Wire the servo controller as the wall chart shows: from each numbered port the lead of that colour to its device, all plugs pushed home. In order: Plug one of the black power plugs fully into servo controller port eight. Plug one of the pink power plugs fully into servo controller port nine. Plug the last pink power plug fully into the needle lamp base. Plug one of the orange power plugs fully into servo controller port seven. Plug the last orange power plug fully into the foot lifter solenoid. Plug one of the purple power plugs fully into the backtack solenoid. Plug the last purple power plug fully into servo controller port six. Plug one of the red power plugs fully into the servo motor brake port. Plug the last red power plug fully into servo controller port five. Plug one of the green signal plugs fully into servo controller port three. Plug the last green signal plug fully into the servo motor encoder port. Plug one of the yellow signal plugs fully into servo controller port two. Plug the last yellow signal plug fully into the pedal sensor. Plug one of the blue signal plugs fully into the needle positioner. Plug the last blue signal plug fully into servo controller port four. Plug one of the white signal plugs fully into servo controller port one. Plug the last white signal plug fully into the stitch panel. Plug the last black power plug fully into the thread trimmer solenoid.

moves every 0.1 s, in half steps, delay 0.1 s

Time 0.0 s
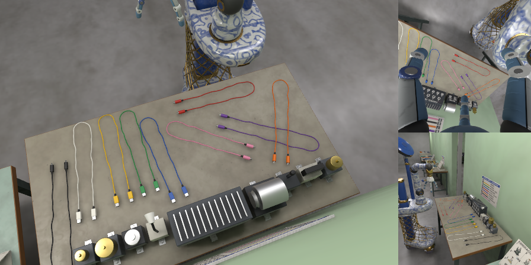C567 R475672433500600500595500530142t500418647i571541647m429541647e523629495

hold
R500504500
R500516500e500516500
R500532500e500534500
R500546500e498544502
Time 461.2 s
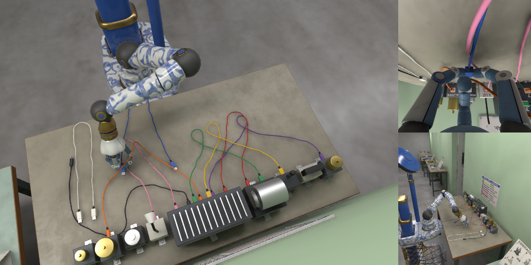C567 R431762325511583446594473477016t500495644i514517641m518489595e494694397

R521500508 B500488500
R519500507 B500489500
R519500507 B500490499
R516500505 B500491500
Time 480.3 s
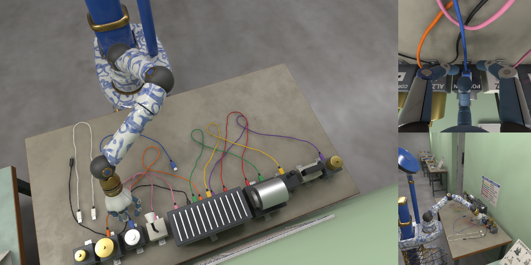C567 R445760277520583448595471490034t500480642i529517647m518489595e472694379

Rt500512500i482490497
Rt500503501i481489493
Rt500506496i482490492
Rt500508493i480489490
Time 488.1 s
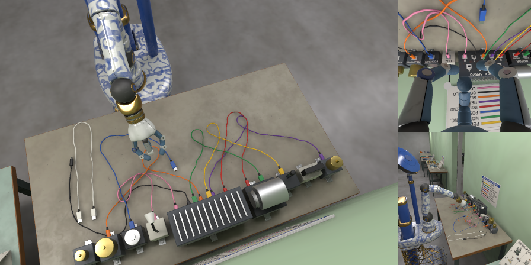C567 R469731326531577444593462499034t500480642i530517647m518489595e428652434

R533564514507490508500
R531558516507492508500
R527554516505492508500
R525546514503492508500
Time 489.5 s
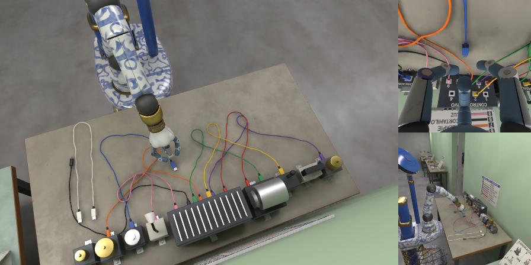C567 R480754332528584453596472508034t500480642i530517647m518489595e432653420

R502536500t500497492i490494486m466520536
R502540500t500496493
R502534500m475515515
R500518500
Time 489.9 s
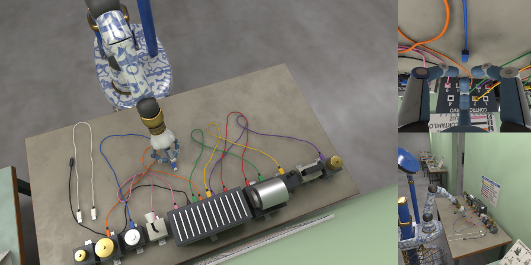C567 R481759332528584453596473509014t500479635i519511635m498501623e434654417

R500506502
R500500502
Rm499500501
Rm510494503
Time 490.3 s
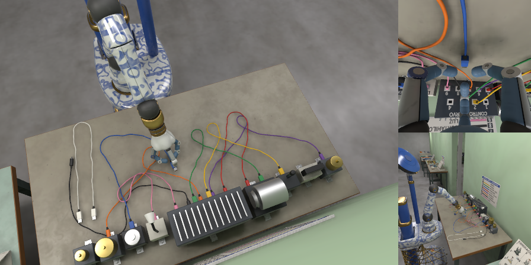C567 R481762332528584453596473509030t500477633i520511633m480512632e434655415

Rm511493503
Rm519489485
Rm519489484
Rm517490482
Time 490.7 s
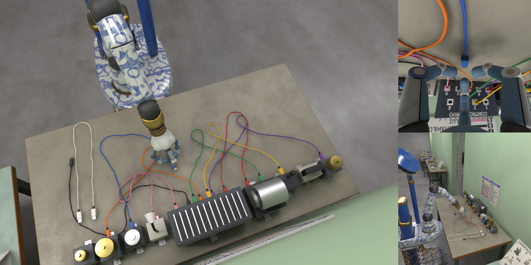C567 R481762332528584453596473509021t500477633i520511633m492504632e434655415

Rm513492480
Rm512493479
Rm510495482
hold
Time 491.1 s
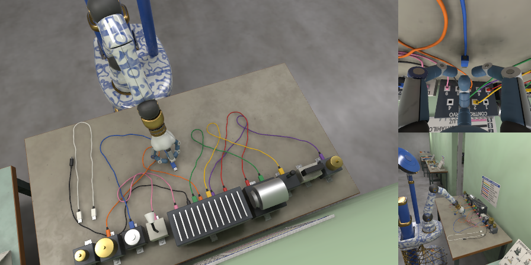C567 R481762332528584453596473509024t500477633i520511633m511493606e434655415

Rm503498494
hold
hold
R502508494500498502500
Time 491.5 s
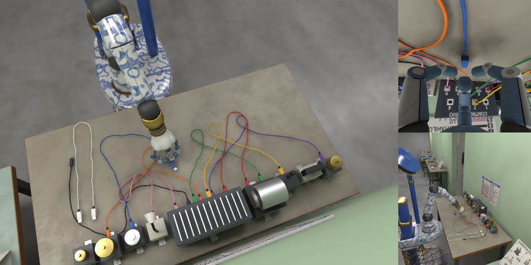C567 R481762332528584453596473509028t500477633i520511633m517490596e434655415

R505516488
R505524486500498500500
R503526492
R500526496
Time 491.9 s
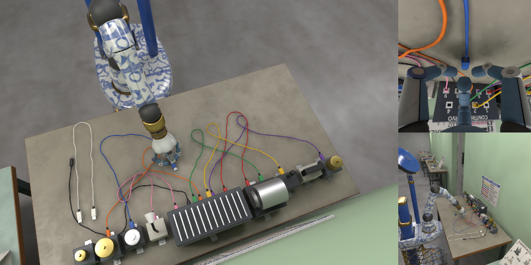C567 R482765330528584453596473510028t500477633i520511633m518490595e435656411

R502522500
R500512500
hold
hold
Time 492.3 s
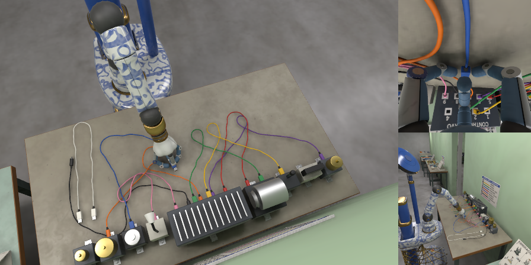C567 R482770330528584453596473510028t500477633i520511633m518490595e436657407

R500500500
Rt500501504i490494503
Rt500515508i489494503
Ri486492499
Rt500514507i484491493
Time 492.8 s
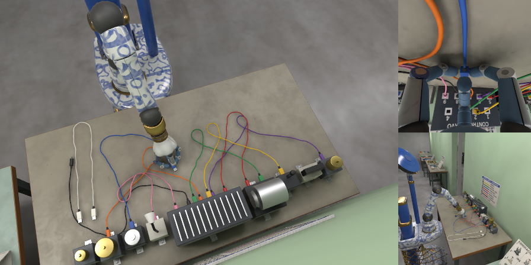C567 R482770330528584453596473510021t500481637i514508636m518490595e436657407

Rt500517502i484486489
Rt500522496
Rt500529486
Rt500526483
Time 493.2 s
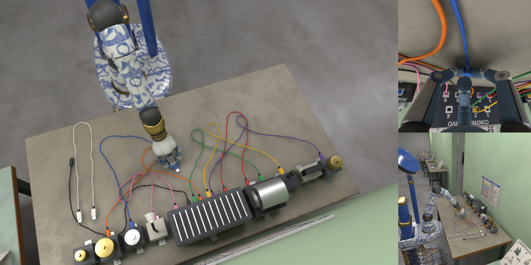C567 R481769330528583453596473510016t500492645i512516641m518490595e436657408

Rt500514490i484478486
Rt500501496
hold
hold
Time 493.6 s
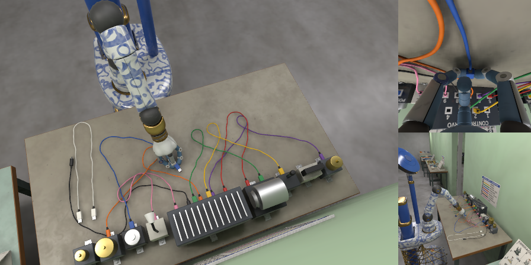C567 R482769330529584453596473510015t500497644i512520641m518490595e436657408

hold
Rt500505496i491483498
Rt500508493i489482496
hold
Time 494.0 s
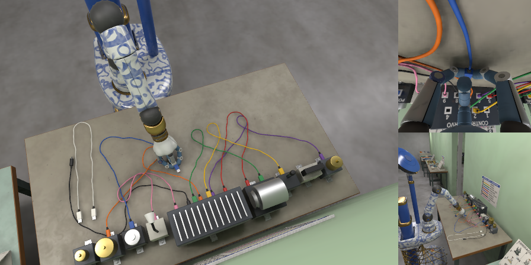C567 R482769330529583453596473510016t500494643i510517641m518490595e436657408

Rt500511492i490483495
Rt500514490
Rt500518488
Rt500521485i491482495
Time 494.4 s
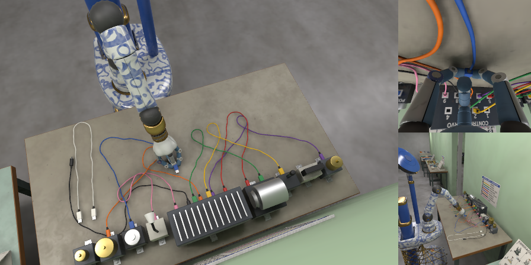C567 R482770330529584453596473510016t500493642i509518644m518490595e436657408

hold
hold
Rt500504499i497482500
Rt500508495i484474485
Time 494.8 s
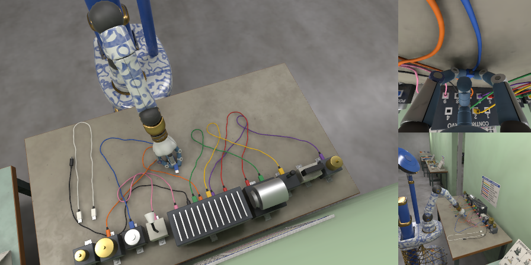C567 R482770330529584453596473510015t500496641i508521645m518490595e436657407

Rt500513490
Rt500515489i485476485
Rt500518487
Rt500520485
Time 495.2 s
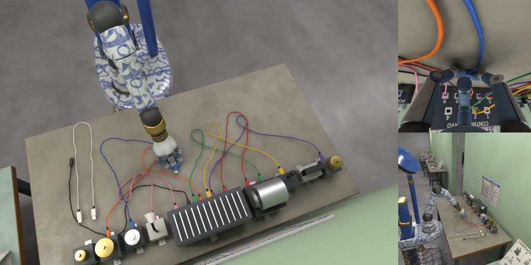C567 R482770330529584453596473510015t500494642i504520644m518490595e436657407

Rt500522484
hold
hold
hold
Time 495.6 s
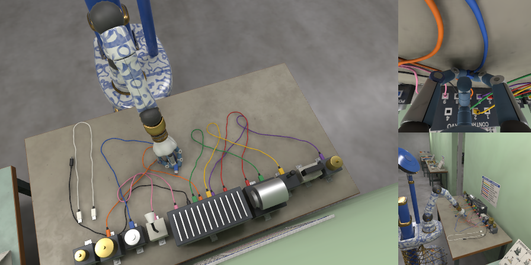C567 R482770330529584453596473510015t500497641i503522644m518490595e436657407

Rt500500501i493486495
Rt500499500i500499500
Ri501500500m499500500
Rt500499499i502500500m498501501
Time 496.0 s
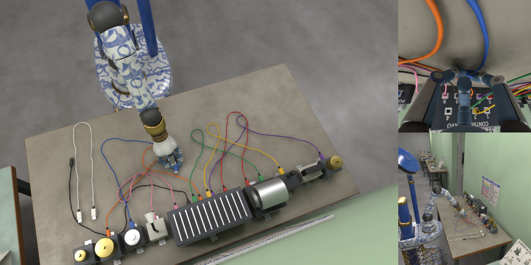C567 R482770330529584453596473510016t500495642i503523644m518490595e436657407

Rt500498499i502500499
Rt500497499i503499499m497502504
Rt500492496i506492494m486508521
Rt500486493i509492491m476514529
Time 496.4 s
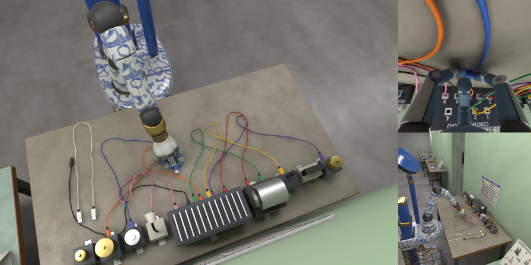C567 R482770330529584453596473510017t500494640i506524643m515491597e436657407

Rt500480492i511495492m474515525
R498490502t500488495i510496495m476514517
R496480506t500496499i507496498m485509509
R493472511t500502501m492505506
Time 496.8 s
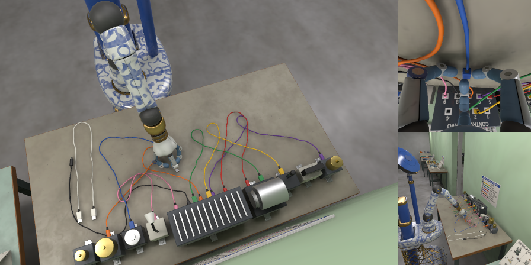C567 R482769330529584453596473510024t500475632i517515634m489506627e436657408

R493468511m496503503
R496478506t500501500
R500492502
R500500500i500500499
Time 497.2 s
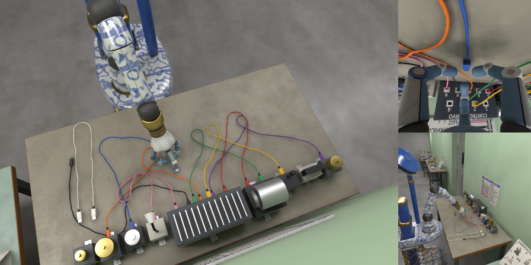C567 R480764332529584453596473510030t500477633i520512633m481511632e434655413

hold
Rm508495503
Rm511494503
Rm518490487
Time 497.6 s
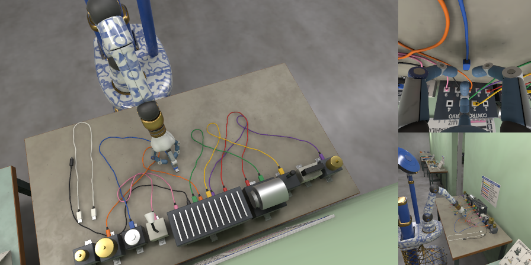C567 R481764332529584453596473510028t500477633i520512632m484509635e434655414

Rm519489484
Rm517490482
Rm514492480
Rm512493479
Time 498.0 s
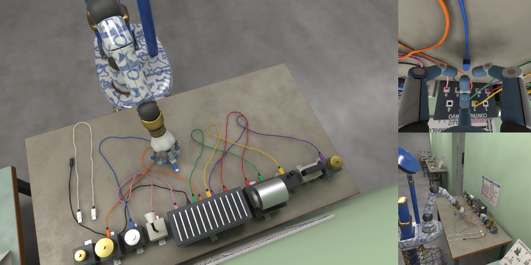C567 R480764332529584453596473510019t500477633i520512632m505497618e434655414

Rm510494481
Rm507496488
hold
hold
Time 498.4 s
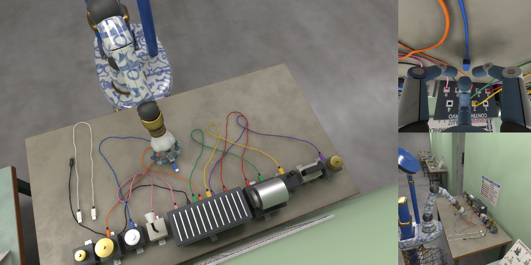C567 R480764332529584453596473510028t500477633i520512632m517490597e434655414

R507506491500496500500
R515512483
R515518483500496500500
R509522489500496500500
